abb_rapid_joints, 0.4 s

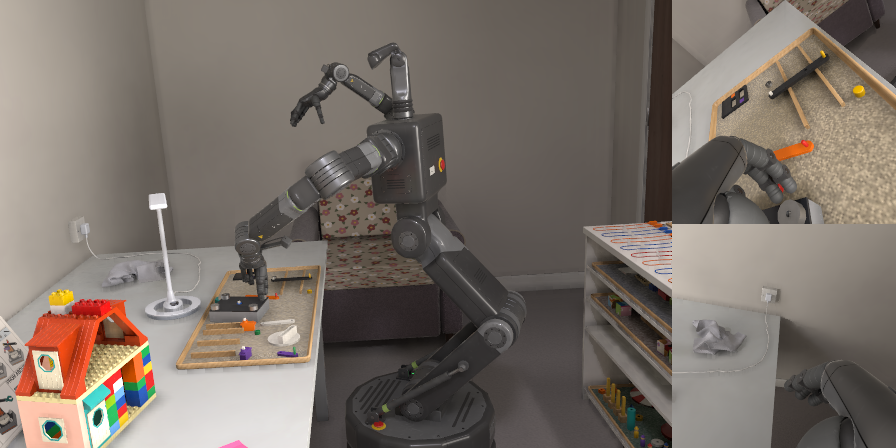R joints 106 61 -64 102 -81 83 -133, 461 -225 478, -5 41 -91, 99 12 0, 96, tips 15 -12 123, 21 106 124, 4 106 125, -13 107 122, -28 104 102. L joints 57 94 -89 96 135 -45 -89, 307 460 57, -1 0 -100, -48 88 0, 35, tips 15 -22 124, 24 -72 126, 6 -71 125, -10 -40 66, -21 -38 59. Torso joints 283. Base. Camera -648 1992 696, 41 -88 -24, -91 -40 -7
T_ROB_R: MoveAbsJ [106.3,61.1,-63.9,102.1,-81.4,82.5,-132.8], vmax, fine, tool0;
T_ROB_R: g_MoveTo 96.0;
T_ROB_R: Set_thumb [15.0,-12.0,123.1];
T_ROB_R: Set_index [21.1,105.6,124.2];
T_ROB_R: Set_middle [4.0,106.3,125.3];
T_ROB_R: Set_ring [-12.5,106.7,121.6];
T_ROB_R: Set_little [-28.1,104.4,102.2];
T_ROB_L: MoveAbsJ [57.2,93.8,-88.7,96.2,134.7,-45.4,-88.9], vmax, fine, tool0;
T_ROB_L: g_MoveTo 34.6;
T_ROB_L: Set_thumb [15.0,-21.9,124.2];
T_ROB_L: Set_index [24.3,-71.8,125.8];
T_ROB_L: Set_middle [6.0,-71.3,125.4];
T_ROB_L: Set_ring [-9.7,-40.5,65.8];
T_ROB_L: Set_little [-21.0,-38.4,59.0];
Set_torso [283.1];
Set_base [0.0,0.0,0.0];

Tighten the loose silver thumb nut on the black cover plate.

T_ROB_R: MoveAbsJ [107.0,61.0,-64.3,101.9,-81.1,82.6,-132.8], vmax, fine, tool0;
T_ROB_L: MoveAbsJ [56.3,98.3,-90.9,103.3,133.5,-30.6,-74.7], vmax, fine, tool0;
T_ROB_L: g_MoveTo 27.2;
T_ROB_L: Set_thumb [15.0,-26.9,124.3];
T_ROB_L: Set_index [23.3,-64.8,125.8];
T_ROB_L: Set_middle [6.0,-66.3,125.3];
T_ROB_L: Set_ring [-9.8,-40.6,65.5];
T_ROB_L: Set_little [-20.8,-38.5,59.5];
Set_torso [281.1];
Set_base [0.1,0.0,0.0];
